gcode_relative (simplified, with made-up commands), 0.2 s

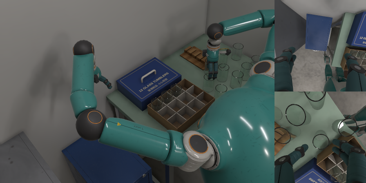R 366 -303 922, 0 1 -100, -72 70 0, 64, tips 0 -41 145, 12 40 147, -12 40 147. L 540 254 1075, 0 0 -100, 0 -100 0, 126, tips 0 75 145, 12 -74 147, -12 -74 147. Base. Camera -235 689 1968, 53 -45 -72, -70 -70 -8

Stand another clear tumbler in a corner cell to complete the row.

T1 G91 G1 X-0.3 Y-0.2 Z-1.0 A0.0 B0.0 C0.0 S64.7
